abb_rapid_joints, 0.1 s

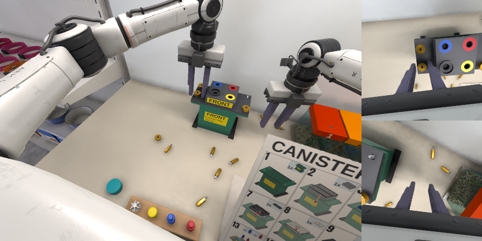R joints 90 14 -97 53 -86 85 23, 601 -128 79, 0 0 -100, 28 -96 0, 39. L joints 90 22 -79 65 85 -100 -132, 575 149 156, 0 0 -100, 8 -100 0, 34. Torso joints 391. Base. Head 23 49. Camera 142 31 508, 61 26 -75, 39 -92 0
T_ROB_R: MoveAbsJ [90.1,14.4,-96.7,53.4,-86.1,84.7,22.6], vmax, fine, tool0;
T_ROB_R: g_MoveTo 39.3;
T_ROB_L: MoveAbsJ [89.5,21.7,-79.1,65.3,85.1,-99.5,-132.4], vmax, fine, tool0;
T_ROB_L: g_MoveTo 34.1;
Set_torso [391.3];
Set_base [0.0,0.0,0.0];
Set_head [22.9,48.6];

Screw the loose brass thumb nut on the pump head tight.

T_ROB_R: MoveAbsJ [89.7,14.4,-96.7,53.3,-86.2,84.4,22.6], vmax, fine, tool0;
T_ROB_L: MoveAbsJ [89.1,21.5,-79.0,65.3,84.7,-99.3,-106.4], vmax, fine, tool0;
Set_torso [394.6];
Set_base [-0.2,0.0,0.0];
